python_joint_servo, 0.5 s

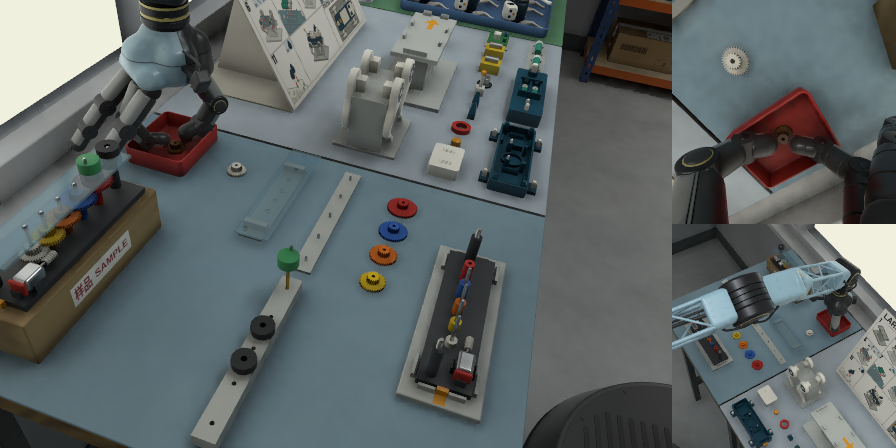R joints 14 78 29 48 -31 58 -40, 970 -41 19, 3 3 -100, 64 76 4, 13, tips 0 -19 158, 30 121 160, 0 17 160, -30 124 157. Torso joints 568. Camera 595 589 502, 15 -74 -66, -96 -26 8
arm.servo_j([0.245, 1.362, 0.502, 0.838, -0.547, 1.013, -0.706])
arm.gripper.move(0.013)
arm.move_thumb(0.000, -0.019, 0.158)
arm.move_index(0.030, 0.121, 0.160)
arm.move_middle(0.000, 0.017, 0.160)
arm.move_ring(-0.030, 0.124, 0.157)
torso.move(0.568)

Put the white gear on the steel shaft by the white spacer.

arm.servo_j([0.261, 1.320, 0.527, 0.870, -0.563, 1.035, -0.691])
arm.move_thumb(0.000, -0.020, 0.158)
arm.move_index(0.030, 0.125, 0.156)
arm.move_ring(-0.030, 0.125, 0.157)
